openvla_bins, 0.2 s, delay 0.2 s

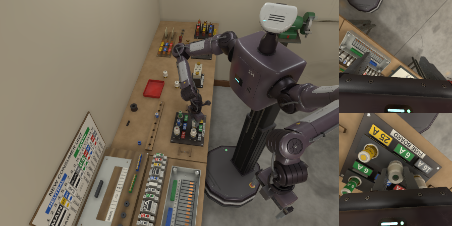R 163 60 1457, 5 63 77, 49 66 -57, 34. L 323 284 755, 5 63 77, 43 69 -59, 110. Base. Camera 1249, -5 -63 -77

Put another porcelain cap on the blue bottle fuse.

128 128 128 128 126 126 113 128 128 128 128 128 128 255 128 128 128
